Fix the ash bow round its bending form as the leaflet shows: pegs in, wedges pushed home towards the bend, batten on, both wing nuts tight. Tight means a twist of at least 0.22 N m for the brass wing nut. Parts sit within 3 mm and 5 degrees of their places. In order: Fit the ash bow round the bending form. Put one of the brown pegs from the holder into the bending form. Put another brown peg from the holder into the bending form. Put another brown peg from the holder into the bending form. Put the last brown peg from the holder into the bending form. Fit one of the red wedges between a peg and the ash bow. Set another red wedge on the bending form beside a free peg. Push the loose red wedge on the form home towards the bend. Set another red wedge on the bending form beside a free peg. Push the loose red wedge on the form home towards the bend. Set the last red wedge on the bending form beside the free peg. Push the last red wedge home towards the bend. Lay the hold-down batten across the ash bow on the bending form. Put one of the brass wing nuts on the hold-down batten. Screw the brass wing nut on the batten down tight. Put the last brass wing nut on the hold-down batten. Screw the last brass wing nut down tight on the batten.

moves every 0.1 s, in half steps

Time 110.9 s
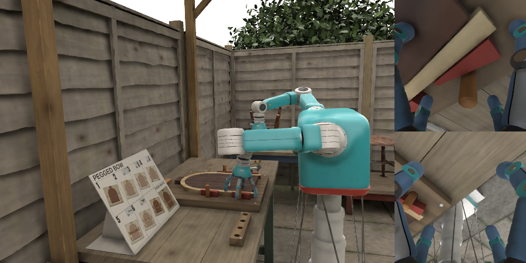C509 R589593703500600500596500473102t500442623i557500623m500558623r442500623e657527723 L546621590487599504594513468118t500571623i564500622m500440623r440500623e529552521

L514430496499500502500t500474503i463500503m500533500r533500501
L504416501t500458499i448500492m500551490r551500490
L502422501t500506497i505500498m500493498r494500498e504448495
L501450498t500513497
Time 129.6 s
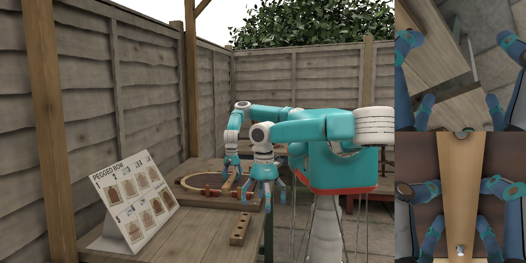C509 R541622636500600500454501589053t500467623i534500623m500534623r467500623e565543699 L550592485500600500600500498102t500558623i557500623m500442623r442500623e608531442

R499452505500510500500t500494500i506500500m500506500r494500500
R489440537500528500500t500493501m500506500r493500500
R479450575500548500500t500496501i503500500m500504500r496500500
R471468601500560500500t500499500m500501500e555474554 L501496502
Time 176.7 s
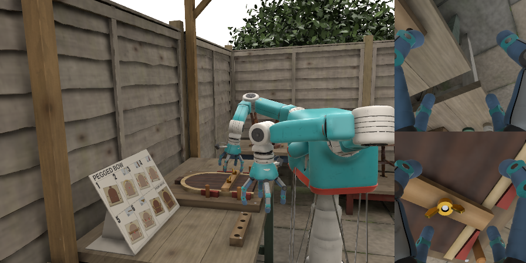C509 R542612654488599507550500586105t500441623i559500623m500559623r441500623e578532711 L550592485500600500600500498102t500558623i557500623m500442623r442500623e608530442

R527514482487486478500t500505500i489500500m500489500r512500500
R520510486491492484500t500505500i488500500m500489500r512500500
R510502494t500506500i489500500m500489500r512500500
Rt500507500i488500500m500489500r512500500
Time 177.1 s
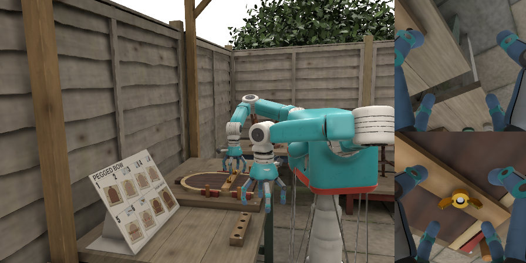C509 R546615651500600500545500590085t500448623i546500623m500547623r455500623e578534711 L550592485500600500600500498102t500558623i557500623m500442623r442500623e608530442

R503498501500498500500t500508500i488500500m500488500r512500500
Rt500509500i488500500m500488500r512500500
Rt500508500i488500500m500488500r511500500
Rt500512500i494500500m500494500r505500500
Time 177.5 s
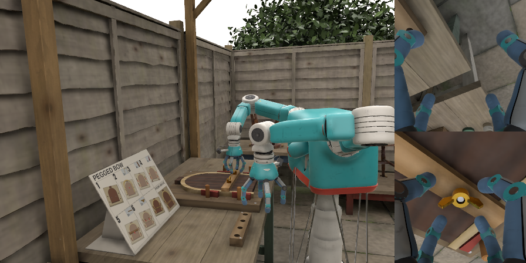C509 R546615651500600500544500590062t500458623i533500623m500533624r468500623e578534711 L550592485500600500600500498102t500558623i557500623m500442623r442500623e608530442

Rt500512500i494500500m500494500r505500500
Rt500512500m500496500
Rt500504499i490500498m500490498r509500498
R500502500t500514494i475500489m500475489r524500489
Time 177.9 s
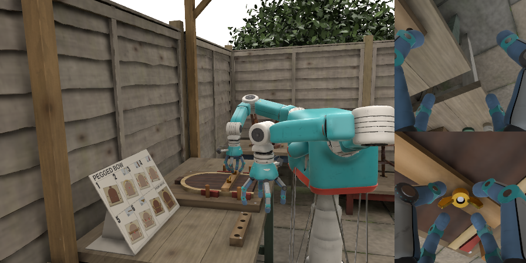C509 R546615651500600500544500590042t500471623i526500623m500527623r474500623e578534711 L550592485500600500600500498102t500558623i557500623m500442623r442500623e608530442

R502510499t500505499i493500498m500493498r507500498
R502510499t500514495i486500493m500485493r514500493
Rt500495503i514500505m500514505r486500505
Ri515500505r487500505
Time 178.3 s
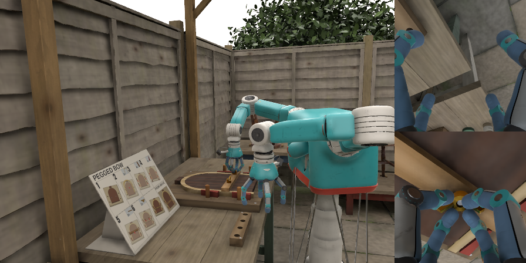C509 R546617651500600500544500590019t500481620i512500618m500514619r487500618e577535711 L550592485500600500600500498102t500558623i557500623m500442623r442500623e608530442

Ri515500506m500515505
R501500502i512500504m500507502
Ri504500501
R503498501500502500500t500504500i494500500m500495500r505500500
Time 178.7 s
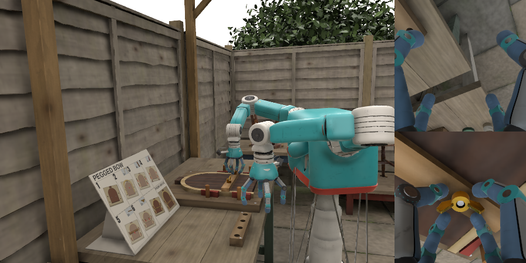C509 R546617651500600500544500590040t500473623i527500623m500527623r474500623e577536711 L549592485500600500600500498102t500558623i557500623m500442623r442500623e608530442

R503504501t500511500i487500500m500488500r512500500
R502508503500502500500t500511500i487500500m500487500r512500500
R501506502500502500500t500505500i497500499m500495499r502500499
R502500499500504500500t500504498i492500496m500492496r508500496
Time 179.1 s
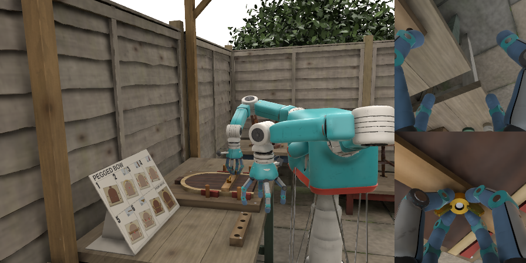C509 R547618652500600500545500589021t500482623i517500624m500516623r484500623e577536711 L550592485500600500600500498102t500558623i557500623m500442623r442500623e608530442

R503500501500506500500t500509495i486500492m500487493r514500493
R503498501500508500500t500511494i483500491m500485492r516500492
R503496501500516500500t500508496i487500494m500490495r511500495
R500496500500522500500m500492496
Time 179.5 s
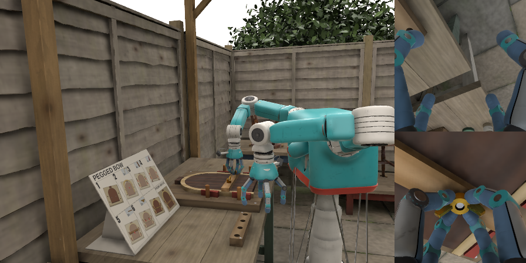C509 R547618652500600500552500586017t500483622i516500622m500513621r486500621e577537711 L550592485500600500600500498102t500558623i557500623m500442623r442500623e608530442

R500496500500516500500
hold
hold
R501496502500538500500
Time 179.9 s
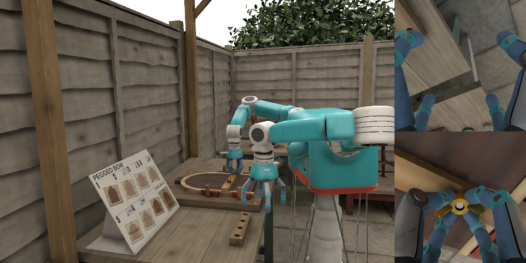C509 R547618652500600500557500582017t500483622i516500622m500513621r486500622e577537711 L550592485500600500600500498102t500558623i557500623m500442623r442500623e608530442

R501496502500578500500e500498500
R501498502500594500500i488499495r511499495
R501498502500594500500t500510495i487499494m500490495r513499493
R501496502500596500500t500511495i485499493m500488494r515499492e501494497
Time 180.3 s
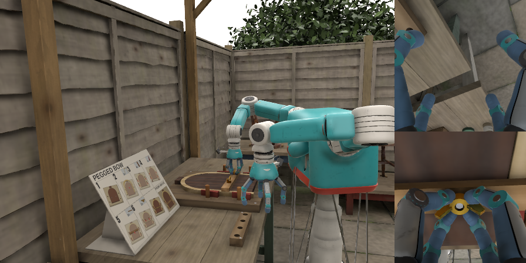C509 R547618651500600500594500534017t500483622i515500622m500513621r486500622e577537711 L550592485500600500600500498102t500558623i557500623m500442623r442500623e608530442

R501496502500596500500t500512494i483499491m500486492r517499490
R502496503500592500500i484499491r518499490
R504496502500584500500i484499492r518499490
R504496502500554500500i484499492m500485492r518499490
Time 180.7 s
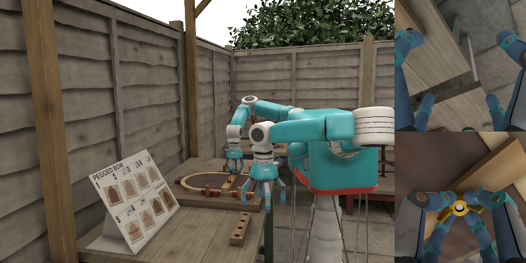C509 R546618651500600500595500469015t500485622i514500622m500514622r485500622e577536711 L549592485500600500600500498102t500558623i557500623m500442623r442500623e608531442

hold
hold
hold
R504498502502518499500
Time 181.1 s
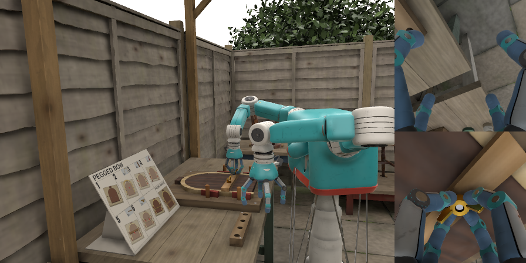C509 R546618652500600500592500462015t500485622i514500622m500514622r485500622e577536711 L549592485500600500600500498102t500558623i557500623m500442623r442500623e608531442

R504498502502532499500
R504496502500526500500
Rt500509495i485499492m500484491r519499489
hold
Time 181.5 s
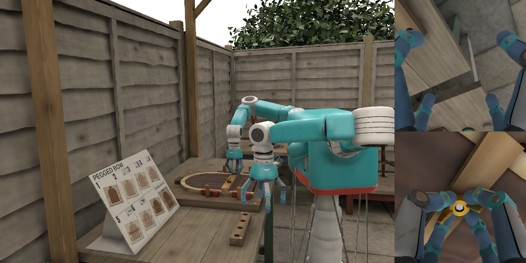C509 R546618652500600500586500449017t500485622i514500623m500515622r484500623e577537711 L549592485500600500600500498102t500558623i557500623m500442623r442500623e608531442

hold
Rt500505498i492500496m500492496r510500495
Rt500500501i499500500m500499500r501500500
Rt500498500i501500500m500501500r499500500
R503498501500502500500t500497500i503500500m500503500r498500500
Rt500496499i505500499m500503499r497500499
R503494501t500492500i512500500m500509500r491500500
R503474501t500489501i519500501m500513501r484500501
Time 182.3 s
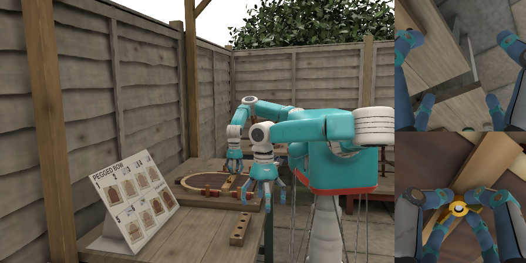C509 R547618652500600500586500449025t500480622i518500622m500518622r482500622e577537711 L549592485500600500600500498102t500558623i557500623m500442623r442500623e608531442

R502448499500504500500t500490501i519500501r483500501
R502432499i512500500m500508501r488500500e515462503
R502426499i502500500r497500500
R502422499i497500500r502500500
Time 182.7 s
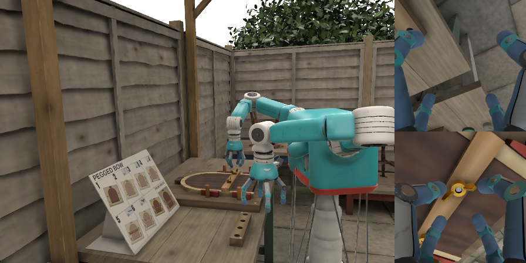C509 R547606652500600500585500448046t500470623i534500623m500530623r466500623e580530712 L550592485500600500600500498102t500558623i557500623m500442623r442500623e608530442

R503424501
R503430501
R502440499
R500464500
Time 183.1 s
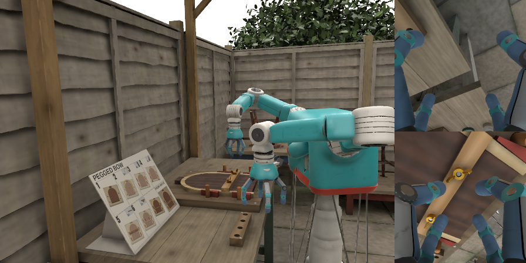C509 R547591652500600500585500448047t500470623i531500623m500530623r469500623e584524712 L550592485500600500600500498102t500558623i557500623m500442623r442500623e608530442

R500486500
hold
hold
hold
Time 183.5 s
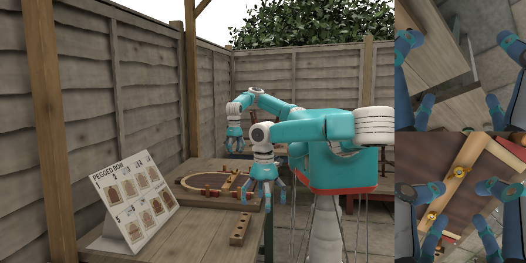C509 R547590652500600500585500448047t500470623i531500623m500530623r469500623e584524712 L550592485500600500600500498102t500558623i557500623m500442623r442500623e608531442

hold
hold
hold
hold
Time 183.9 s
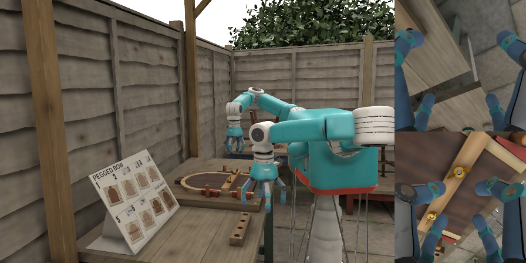C509 R547590652500600500585500448047t500470623i531500623m500530623r469500623e584524712 L550592485500600500600500498102t500558623i557500623m500442623r442500623e608530442

hold
hold
hold
hold
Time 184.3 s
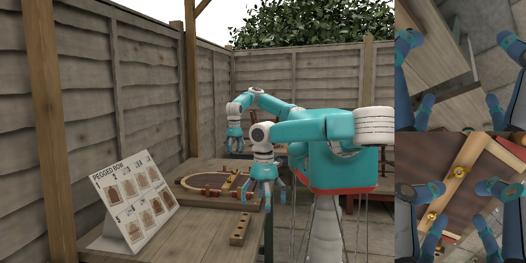C509 R547590652500600500585500448047t500470623i531500623m500530623r469500623e584524712 L550592485500600500600500498102t500558623i557500623m500442623r442500623e608530442

done
